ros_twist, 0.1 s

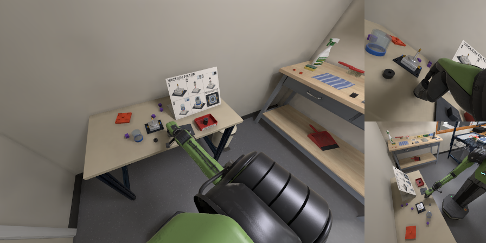R 554 -289 887, 36 -8 -93, 91 -19 37, 15, tips 15 26 124, 16 69 125, 6 44 67, -10 41 58. Head -38 48. Camera 112 -49 1544, 53 -41 -74, -62 -79 0

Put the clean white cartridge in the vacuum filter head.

twist: {linear: {x: 0.004, y: -0.003, z: 0.082}, angular: {x: 0.00, y: 0.00, z: 0.00}}
gripper: {position: 0.000}
thumb: {thumb_x: 0.000, thumb_y: 0.000, thumb_z: 0.000}
index: {index_x: 0.000, index_y: 0.000, index_z: 0.000}
middle: {middle_x: 0.000, middle_y: 0.000, middle_z: -0.009}
ring: {ring_x: 0.000, ring_y: 0.000, ring_z: 0.000}
head: {pan: 0.00, tilt: 0.00}
